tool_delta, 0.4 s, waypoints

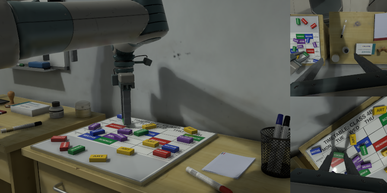R -74 320 1097, 0 100 0, 20 0 -98, 44. L -323 115 1228, 0 100 0, -88 0 48, 128. Base. Camera 1107, -1 22 98, 100 3 0

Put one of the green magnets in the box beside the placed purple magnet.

R518529480500500552497 L501500499 B500500500
